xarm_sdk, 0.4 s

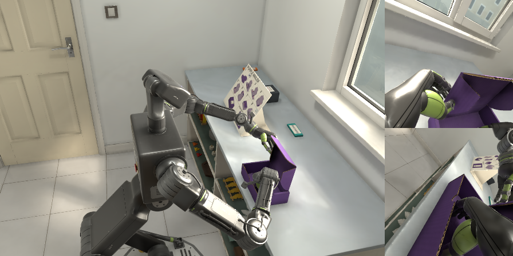R 485 -22 777, 24 0 -97, 5 100 2, 73, tips 13 3 124, 19 91 125, 4 91 125, -13 92 121, -27 94 108. L 588 102 894, -4 -87 -50, -100 4 1, 9, tips 14 -39 123, 21 -63 124, 4 -62 125, -13 -61 122, -27 -61 109. Base. Camera -123 -1035 1905, 22 80 -56, 97 -25 1
right.set_servo_cartesian([485.1, -22.2, 777.4, 179.0, 14.0, 177.1])
right.set_gripper_position(644)
right.move_thumb(13.2, 3.4, 124.3)
right.move_index(19.2, 91.3, 125.5)
right.move_middle(4.2, 91.1, 125.4)
right.move_ring(-12.8, 92.1, 121.4)
right.move_little(-27.5, 93.6, 107.6)
left.set_servo_cartesian([588.4, 101.6, 894.3, 178.5, -60.2, -91.0])
left.set_gripper_position(77)
left.move_thumb(13.7, -38.7, 122.7)
left.move_index(21.2, -62.7, 124.5)
left.move_middle(4.0, -62.1, 124.8)
left.move_ring(-12.6, -60.9, 122.3)
left.move_little(-26.9, -61.0, 109.2)
base.move(0.0, 0.0, 0.0)

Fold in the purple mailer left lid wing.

right.set_servo_cartesian([483.4, -24.4, 767.3, 180.3, 13.4, 177.5])
right.set_gripper_position(647)
right.move_thumb(14.6, 3.2, 124.4)
right.move_index(21.4, 91.4, 125.8)
right.move_middle(4.2, 91.3, 125.4)
right.move_ring(-12.7, 92.6, 121.4)
right.move_little(-27.5, 93.9, 107.4)
left.set_servo_cartesian([590.2, 128.1, 893.2, 178.3, -60.2, -90.8])
left.set_gripper_position(283)
left.move_thumb(14.7, -23.8, 123.4)
left.move_index(21.3, -70.0, 124.8)
left.move_middle(4.0, -70.1, 124.8)
left.move_ring(-12.6, -70.5, 122.0)
left.move_little(-27.9, -72.6, 109.2)
